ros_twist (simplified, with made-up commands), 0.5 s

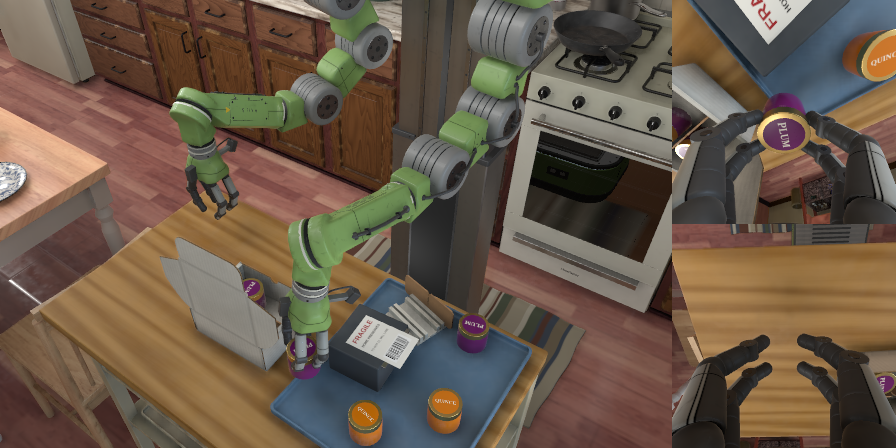R 426 -298 123, 0 0 -100, 0 100 0, 30, tips 18 -23 146, 18 23 146, -18 23 147, -18 -23 147. L 621 116 119, 15 -10 -98, 59 81 1, 45, tips 19 30 146, 18 -30 146, -18 -27 146, -18 28 146. Base. Camera 1086 593 1004, -58 -47 -67, -60 80 -4

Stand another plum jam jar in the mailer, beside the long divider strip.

right_twist: {linear: {x: -0.001, y: 0.000, z: 0.000}, angular: {x: 0.00, y: 0.00, z: 0.00}}
right_gripper: {position: 0.030}
right_thumb: {thumb_x: 0.000, thumb_y: 0.000, thumb_z: 0.000}
right_index: {index_x: 0.000, index_y: 0.000, index_z: 0.000}
right_middle: {middle_x: 0.000, middle_y: 0.000, middle_z: 0.000}
right_ring: {ring_x: 0.000, ring_y: 0.000, ring_z: 0.000}
left_twist: {linear: {x: -0.104, y: -0.125, z: 0.040}, angular: {x: 0.05, y: 0.01, z: 0.63}}
left_gripper: {position: 0.030}
left_thumb: {thumb_x: 0.000, thumb_y: 0.000, thumb_z: 0.000}
left_index: {index_x: 0.000, index_y: 0.000, index_z: 0.000}
left_middle: {middle_x: 0.000, middle_y: 0.000, middle_z: 0.000}
left_ring: {ring_x: 0.000, ring_y: 0.000, ring_z: 0.000}
cmd_vel: {linear: {x: 0.000, y: 0.000}, angular: {z: 0.000}}
